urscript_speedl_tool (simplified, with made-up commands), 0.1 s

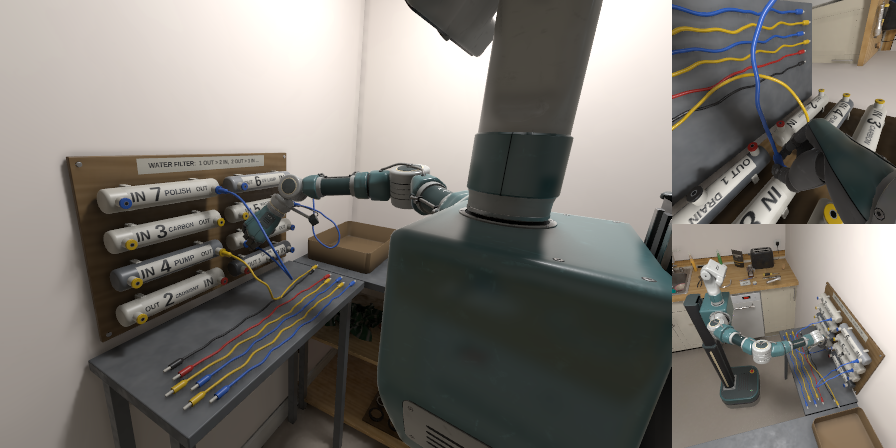R -237 319 879, -49 66 56, -40 41 -82, 1, tips 18 36 124, 16 60 126, 7 45 63, -10 43 56, -22 42 51. Base. Camera 505, 1 27 96, 100 -5 0

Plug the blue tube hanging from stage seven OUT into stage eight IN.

speedl(in_tool([0.007, -0.003, -0.009, 0.00, 0.00, 0.00]), a=5)
rq_move(255)
set_thumb([0.000, 0.000, 0.000])
set_index([0.000, 0.000, 0.000])
set_middle([0.000, 0.000, 0.000])
set_ring([0.000, 0.000, 0.000])
set_little([0.000, 0.000, 0.000])
set_base([0.000, 0.000, 0.00])
